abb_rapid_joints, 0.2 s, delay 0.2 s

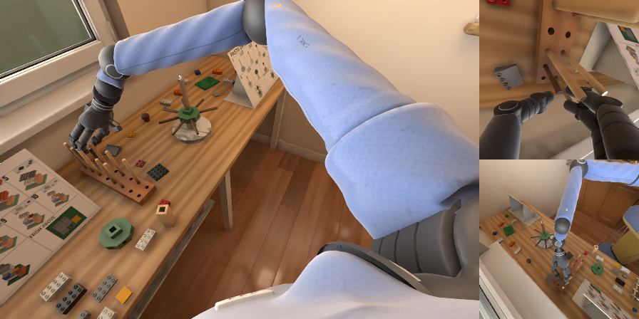R joints 97 13 -109 84 -35 16 36, 847 257 133, 3 62 -78, -70 57 42, 18, tips 0 -21 177, 15 20 178, -15 19 178. Torso joints 587. Base. Camera 129 -34 688, 59 -26 -76, -40 -91 0
MoveAbsJ [96.7,12.9,-109.0,84.3,-34.8,15.6,35.6], vmax, fine, tool0;
g_MoveTo 18.4;
Set_thumb [0.0,-21.2,176.6];
Set_index [15.2,20.0,178.1];
Set_middle [-15.2,19.4,177.8];
Set_torso [586.6];
Set_base [0.0,0.0,0.0];

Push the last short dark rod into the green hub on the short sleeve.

MoveAbsJ [95.8,12.7,-109.2,84.0,-34.4,15.0,35.1], vmax, fine, tool0;
g_MoveTo 18.2;
Set_thumb [0.0,-21.8,176.6];
Set_index [15.2,19.9,178.0];
Set_middle [-15.2,18.9,178.0];
